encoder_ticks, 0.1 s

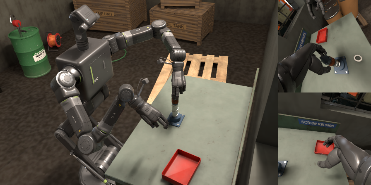R joints 45 26 -23 119 30 -104 65, 501 -153 240, 14 38 -91, 94 -34 0, 65, tips 15 7 124, 23 87 126, 6 87 125, -10 40 66, -21 39 60. L joints 101 47 -104 100 109 -48 -23, 480 127 194, -1 0 -100, -37 93 0, 47, tips 15 -16 125, 24 -77 125, 6 -78 125, -10 -40 66, -21 -39 59. Torso joints 315. Base. Camera 870 -956 1072, -40 70 -59, 89 44 -8
2555,2346,1782,3407,2388,867,2789,65,15,7,124,23,87,126,6,87,125,-10,40,66,-21,39,60,3195,2585,869,3181,3291,1505,1781,47,15,-16,125,24,-77,125,6,-78,125,-10,-40,66,-21,-39,59,315,0,0,2048

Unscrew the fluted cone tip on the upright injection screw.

2552,2346,1782,3407,2387,870,2788,66,15,6,124,24,87,126,6,87,125,-10,40,66,-21,39,60,3097,2533,997,3051,3409,1317,1432,47,15,-16,125,24,-77,125,6,-79,125,-10,-40,66,-21,-39,59,316,0,0,2048
